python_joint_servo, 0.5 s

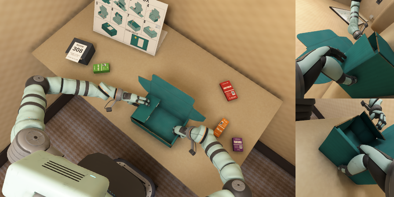R joints 73 47 -100 82 -62 36 101, 458 -118 18, -1 -2 -100, 0 100 -2, 3, tips 13 32 104, 18 47 104, 4 48 104. L joints 47 58 -76 94 18 25 29, 470 106 90, 28 -59 -75, -32 68 -66, 58, tips 13 -4 104, 19 -75 105, 4 -73 105. Torso joints 285. Base. Camera 175 -142 1144, 30 22 -93, 57 -82 -1
right.servo_j([1.282, 0.815, -1.750, 1.438, -1.075, 0.621, 1.771])
right.gripper.move(0.003)
right.move_thumb(0.013, 0.032, 0.104)
right.move_index(0.018, 0.047, 0.104)
right.move_middle(0.004, 0.048, 0.104)
left.servo_j([0.820, 1.015, -1.322, 1.646, 0.310, 0.429, 0.507])
left.gripper.move(0.058)
left.move_thumb(0.013, -0.004, 0.104)
left.move_index(0.019, -0.075, 0.105)
left.move_middle(0.004, -0.073, 0.105)
torso.move(0.285)
base.move(0.000, 0.000, 0.000)

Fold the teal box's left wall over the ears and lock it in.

right.servo_j([1.235, 0.833, -1.695, 1.433, -1.042, 0.635, 1.693])
right.gripper.move(0.000)
right.move_thumb(0.018, 0.061, 0.088)
right.move_index(0.017, 0.031, 0.097)
right.move_middle(0.004, 0.042, 0.102)
left.servo_j([1.286, 0.877, -1.813, 1.366, -0.091, 0.826, 0.772])
left.gripper.move(0.055)
left.move_thumb(0.014, -0.006, 0.105)
left.move_index(0.019, -0.071, 0.106)
